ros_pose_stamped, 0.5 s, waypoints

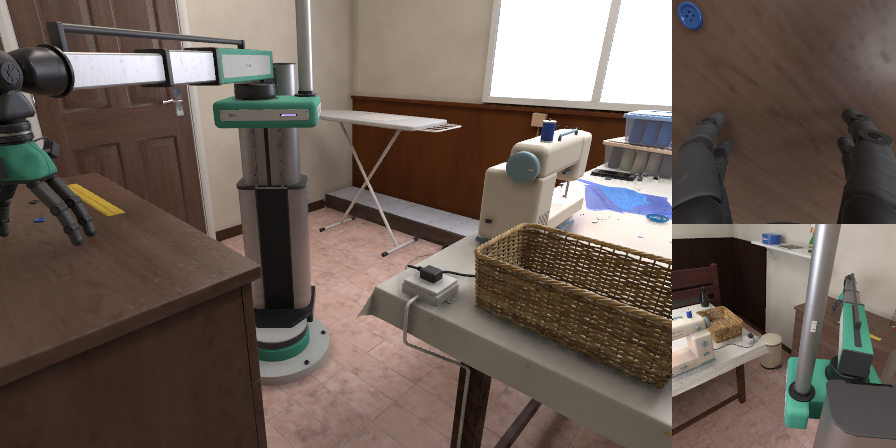R 945 -192 223, 0 0 -100, 0 100 0, 126, tips 18 -74 147, 18 74 147, -18 74 147, -18 -74 147. Camera 1562 309 481, -93 -2 -37, -2 100 -1
pose: {position: {x: 0.9450, y: -0.1917, z: 0.2230}, orientation: {x: 0.000, y: -1.000, z: 0.000, w: 0.000}}
gripper: {position: 0.1261}
thumb: {thumb_x: 0.0184, thumb_y: -0.0738, thumb_z: 0.1467}
index: {index_x: 0.0184, index_y: 0.0736, index_z: 0.1467}
middle: {middle_x: -0.0184, middle_y: 0.0736, middle_z: 0.1467}
ring: {ring_x: -0.0184, ring_y: -0.0736, ring_z: 0.1467}

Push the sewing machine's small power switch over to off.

pose: {position: {x: 0.9377, y: -0.1515, z: 0.2229}, orientation: {x: -0.041, y: -0.999, z: 0.000, w: 0.000}}
